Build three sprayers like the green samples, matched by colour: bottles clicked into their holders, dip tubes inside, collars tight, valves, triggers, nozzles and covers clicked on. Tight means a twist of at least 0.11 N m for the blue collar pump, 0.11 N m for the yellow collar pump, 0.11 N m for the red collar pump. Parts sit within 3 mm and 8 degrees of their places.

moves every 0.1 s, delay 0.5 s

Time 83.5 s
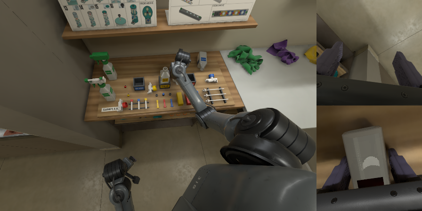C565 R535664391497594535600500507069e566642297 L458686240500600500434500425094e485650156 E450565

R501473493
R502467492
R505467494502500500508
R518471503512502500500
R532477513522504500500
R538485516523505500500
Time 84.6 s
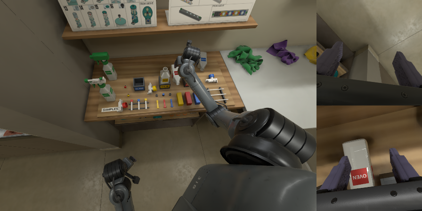C565 R547644392500582558600498502077e578641295 L458686240500600500434500425094e485650156 E450565

R552513523500507500500
R545510522495506501500
R533506518492505501500
R518504510493503500500
R507502503
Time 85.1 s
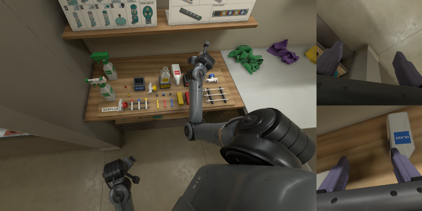C565 R571644402507564577600500490077e546645283 L458686240500600500434500425094e485650156 E450565

R501502499499500500500
hold
R499500500
hold
R500502501
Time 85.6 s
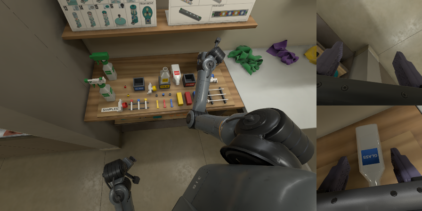C565 R587647409512571570599500483077e553642294 L458686240500600500434500425094e485650156 E450565

R500511505e496499501
R500519509e492498502
R501522509
R500521508
R500518507
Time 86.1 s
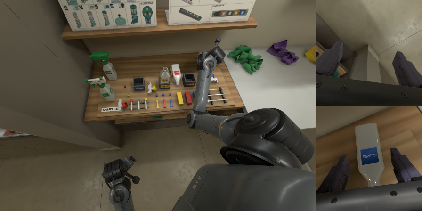C565 R587648409512571569599500483077e553642295 L458686240500600500434500425094e485650156 E450565

R501516506
R501513505
R500509504
R501504502
hold
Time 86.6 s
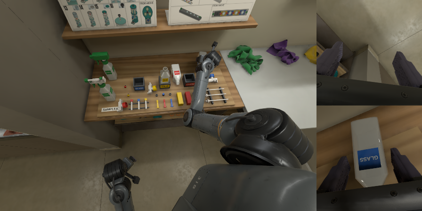C565 R587658414512571569599500484077e548641296 L458686240500600500434500425094e485650156 E450565

R500500500
R500500500499500501460
R499500500499500501460
R500500500500500500460
hold
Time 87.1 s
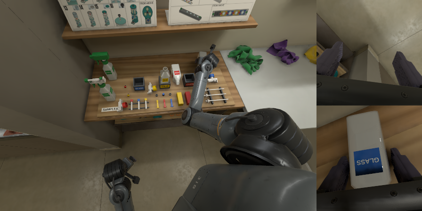C565 R587662416512571569599500483077e546640297 L458686240500600500434500425094e485650156 E450565

R500500500500500500460
R500500500500500500490
R500500500500500500490
R500500500500500500490
R500500500500500500490
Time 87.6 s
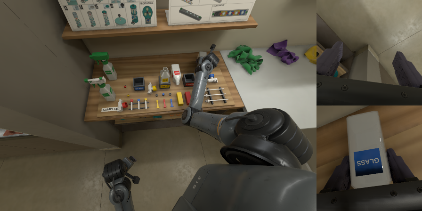C565 R587662416511571569599500483058e546640297 L458686240500600500434500425094e485650156 E450565

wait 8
R499489499
R497478497
R485476489500498502500e502504492
R471478479501495505500e494506483
R460477471501493506500
R453475470501491505500
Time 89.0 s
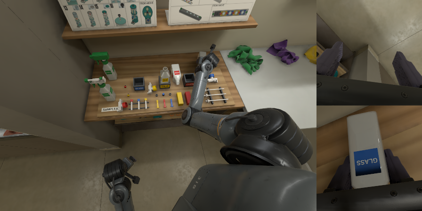C565 R587661415511571569599500484056e547640297 L458686240500600500434500425094e485650156 E450565

R450472472502485499500
R450470475503478491500
R450468477504472483500
R449467480505468478500
R448467483507465474500
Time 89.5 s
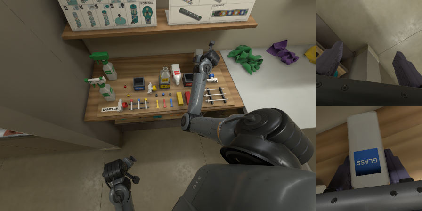C565 R570647404500571571600507493056e544643288 L458686240500600500434500425094e485650156 E450565

R447467486509463472500
R447468488509462471500
R447470490510461471500e485493516
R448473492511461470500e479492515
R448478492511462469500e481490517
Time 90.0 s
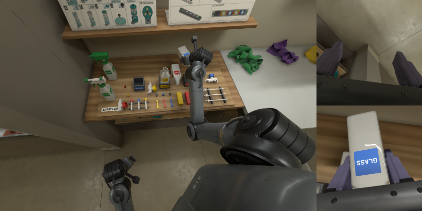C565 R542630393485568572586474543056e555647283 L458686240500600500434500425094e485650156 E450565

R451484492512464468500
R454490492512464468500
R455497489512465466500
R455504487511466466500
R459514484510467465500
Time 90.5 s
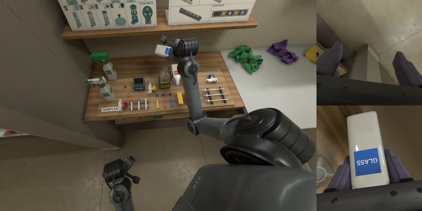C565 R513615387473568568512432573056e552643292 L458686240500600500434500425094e485650156 E450565

R460521480509467465500
R463530475507469465500
R467534473505473468500
R476530477504479475500
R484521483502486483500
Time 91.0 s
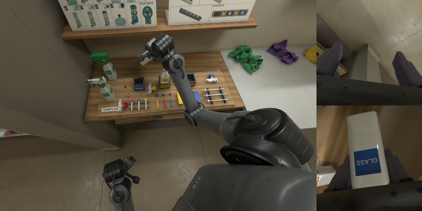C565 R489616381476572565428442538056e551638301 L458686240500600500434500425094e485650156 E450565

R492511492500493492500
hold
hold
R501500500
R500501499
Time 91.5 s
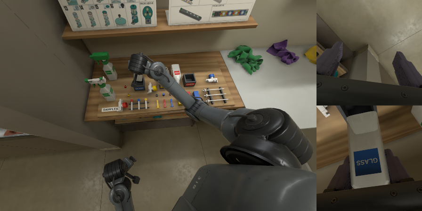C565 R473631369487577563401488494057e551635306 L458686240500600500434500425094e485650156 E450565

R500505500
R500508500
R500510500500501499500
R501509501
R502505503
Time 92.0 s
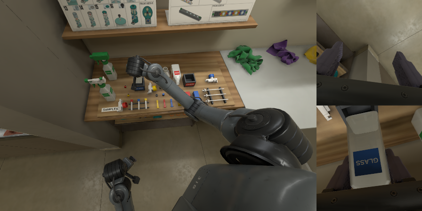C565 R472632369487577562401489493059e550635306 L458686240500600500434500425094e485650156 E450565

R504502505
hold
R502501501
R501504500
R501507500
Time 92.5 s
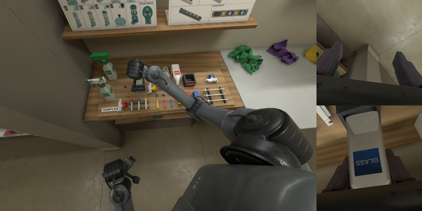C565 R473636369488578562401490494059e553635307 L458686240500600500434500425094e485650156 E450565

R501506500
hold
hold
hold
R499503498504500496500
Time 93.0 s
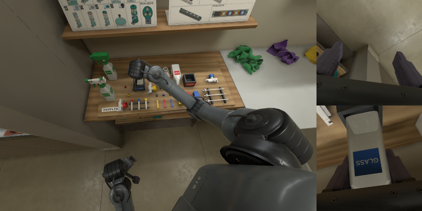C565 R473638370488577562401489493059e554636306 L458686240500600500434500425094e485650156 E450565

R497506495507500494500
R497507495508500493500
R497509495506500494500
R499515497503500497500
R500519499501500499500
R500517500
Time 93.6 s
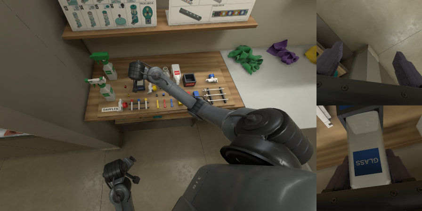C565 R473639369490575565400493493059e557633311 L458686240500600500434500425094e485650156 E450565

R500512500
R500506500
hold
hold
R501506500
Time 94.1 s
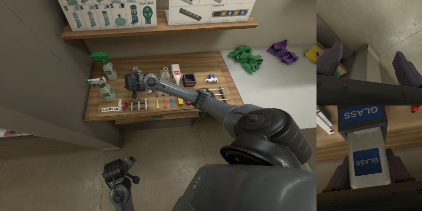C565 R472647368495571571400500493059e561628316 L458686240500600500434500425094e485650156 E450565

R502510500499499499500
R502515501499499498500
R503518500
R503518501499500497500
hold
hold
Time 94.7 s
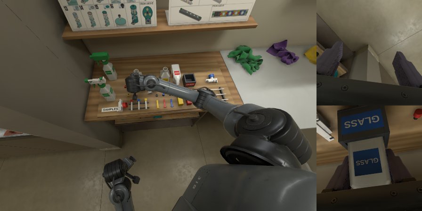C565 R472649368495571571400500493059e561629316 L458686240500600500434500425094e485650156 E450565

hold
R503513501500500498500
R502508500500500499500
R501503500
R500498499500500500500
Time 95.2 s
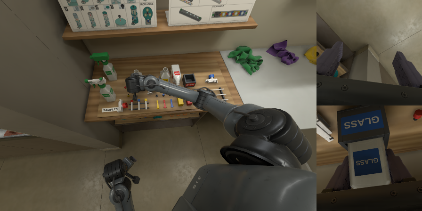C565 R472649367495571570400500493059e561629316 L458686240500600500434500425094e485650156 E450565

hold
hold
hold
R500497499500500500511
hold
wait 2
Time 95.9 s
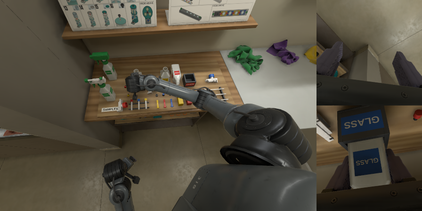C565 R472649368495571570400500493059e561628316 L458686240500600500434500425094e485650156 E450565

R500500500500500500500
hold
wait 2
R501492494e496504495
R501484488e493507492
R501479485
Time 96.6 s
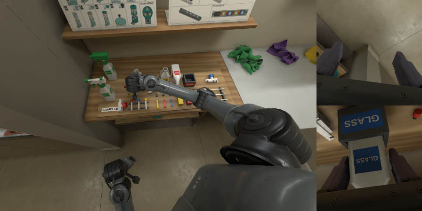C565 R472648368495571571400500493070e561628316 L458686240500600500434500425094e485650156 E450565

R501478485
R501480487
R501484490
R501491494
hold
hold
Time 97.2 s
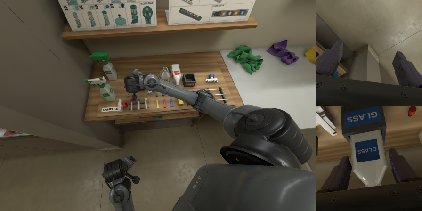C565 R472641362495571571400500493070e558631313 L458686240500600500434500425094e485650156 E450565

hold
R500499500 L500499500
R500496500e500496500 L500496500e500496500
R499492500e500491500 L500492500e500491500
R499488501e500486501 L500488500e500487500
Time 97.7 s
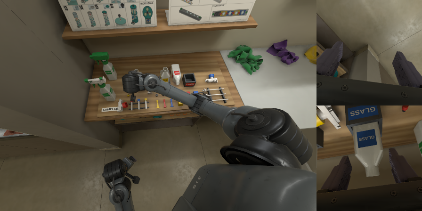C565 R472635359495571571400500493070e556632311 L458686240500600500434500425094e485650156 E450565

R500484500e500483500 L500484500e500483500
R500480500e500480500 L500480500e500480500
R500476500e499479500 L500476500e500479501
R500474500e498480500 L500475500e500480501
R500476500e498480499 L500476500e499480501
R500480500e499480500 L500479500e499480500
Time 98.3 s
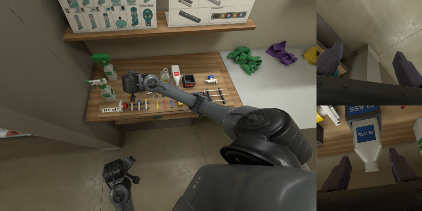C565 R468635361493571571400500490070e553631315 L456685242500600500436500423094e485649158 E450565

R500481500e500480500 L500480500e500480500
R500482500e500480500 L500482500e500480500
R500480500e500480500 L500481500e500480500
R500481500e500480500 L500481500e500480500
R500480500e500480500 L500480500e500480500
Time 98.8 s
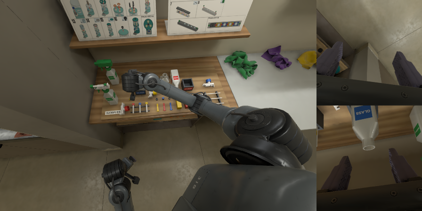C565 R471633359494571571400500491070e555631313 L459684239500600500436500423094e487649156 E450565

R500480500e500480500 L500480500e500480500
R500479500e500480500 L500479500e500480500
R500480500e500480500 L500480500e500480500
R500481500e500480500 L500481500e500480500
R500480500e500480500 L500480500e500480500
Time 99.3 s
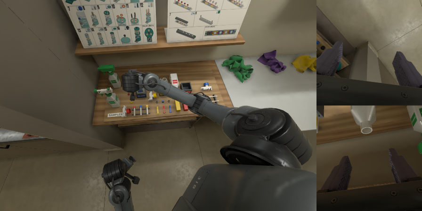C564 R470634360494571571400500491070e553632314 L457685241500600500435500424094e486650158 E450565

R500480500e500480500 L500480500e500480500
R500479500e500479500 L500480500e500480500
R500481500e501479501 L500481500e500480500
R500481500e500479500 L500480500e500480500
R500481500e500480500 L500480500e500480500
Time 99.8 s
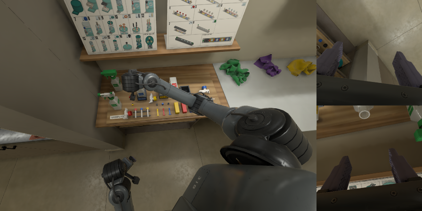C565 R471635361494571571400500491070e555632315 L459685242500600500436500424094e488650158 E450565

R500480500e500480500 L500481500e500480500
R500480500e500480500 L500480500e500480500
R500480500e500480500 L500480500e500480500
R500480500e500480500 L500480500e500480500
R500480500e500480500 L500480500e500480500
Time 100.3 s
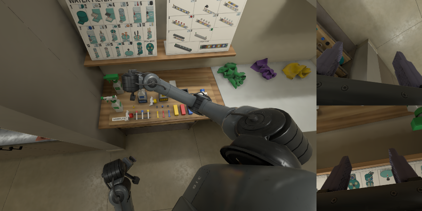C564 R468634362493571571400500490070e552631316 L457684243500600500436500423094e485649159 E450565

R500480500e500480500 L500480500e500480500
R500482500e501480500 L500482500e501480500
R500486500e502480501 L500486500e501480499
R500490500e502484501 L500490500e501484499
R500494500e501491501 L500494500e500492500
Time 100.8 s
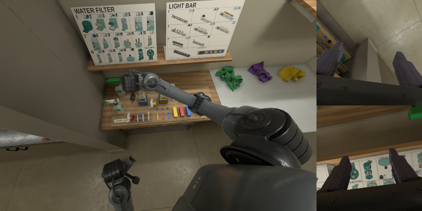C565 R469633362494571571400500491070e553630316 L457683243500600500436500424094e485648159 E450565

Re500498500
hold
hold
R512511500496500500476
R525524500491500499500
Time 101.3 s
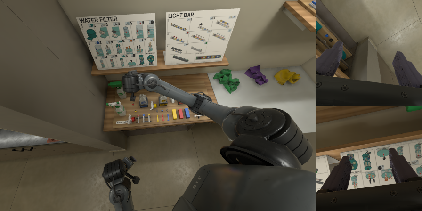C564 R470637362494571571400500491070e555634316 L458688243500600500435500424094e487652159 E450565

R535535499488500499500
R540539500486500499500
R544540500485500498500
R545540500485500498500
R544540500485501498500
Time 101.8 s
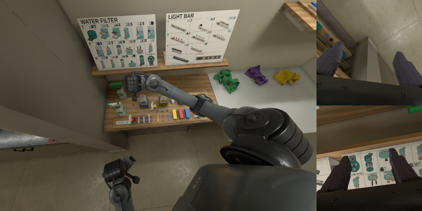C565 R470639359494575566400500490070e554634309 L454684240500600500436500423094e483648156 E450565

R544540500484501498500
R543540501484500498500
R541542501484500498500
R538544502484500498500
R536545503484500498500
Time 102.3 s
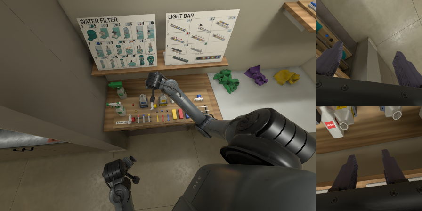C565 R494661359496591542400500490046e560646284 L454684240500600500436500423094e483648157 E450565

R533546504484500498500
R529548505485500498500
R525549506486500498500
R521547507487500498500
R515537506490500499500
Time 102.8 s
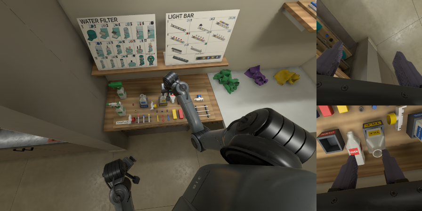C565 R516685360499599512400500490046e551648273 L453684240500600500436500423094e483648156 E450565

R509525504493500500500
R504513502
R501504501
hold
hold
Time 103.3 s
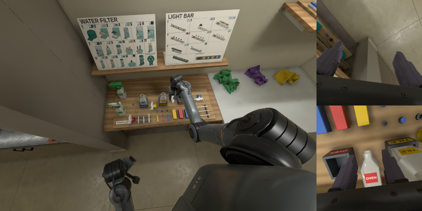C564 R534715365501599486400500491046e555650287 L458689243500600500435500424094e486653159 E450565

hold
hold
R499500500
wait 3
R500493507507493507527
R501486513515486514500
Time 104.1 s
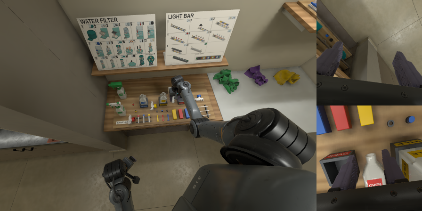C565 R530713364501599483401499490046e551644288 L454684240500600500436500423094e483648156 E450565

R502483514521482516500
R501483514524480516500e494505477
R500483515527479514500
R500482515529478511500
R499484512531478507500
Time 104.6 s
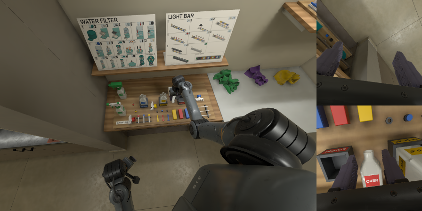C565 R530710367492599493403491479046e550645283 L454684240500600500436500423094e483648156 E450565

R497485510532477504500e526504474
R497487509533477499500e528503474
R496488509535477495500e528501475
R496492507535476488500e527499478
R496496506534476482500e525498484
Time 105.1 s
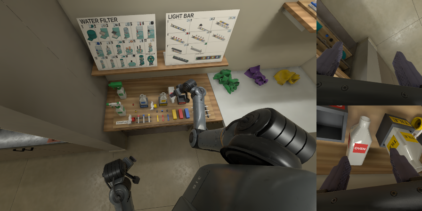C564 R535706376464587534422493437073e557653273 L458689243500600500435500424094e486653159 E450565

R495502506531476476500
R495507506527476470500
R496511507521477465500
R498515508515477462500
R500518509509477461500e518495527
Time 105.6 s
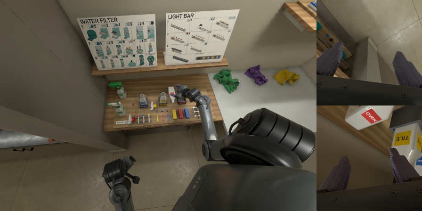C565 R527696378452562562463549422073e567648259 L454684240500600500436500423094e483648157 E450565

R501519511503478462500
R502520513498479463500
R505520515494479463500
R507520515490479465500
R508518515487480468500
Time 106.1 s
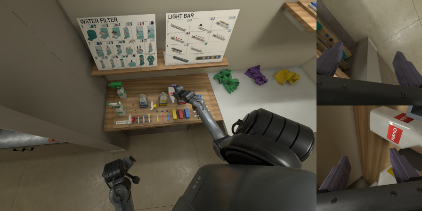C565 R526702383464567565539574445073e580646266 L454684240500600500436500423094e483648157 E450565

R508514514485483473500e474487546
R507510511486487480500
R503506505491493489500
hold
hold
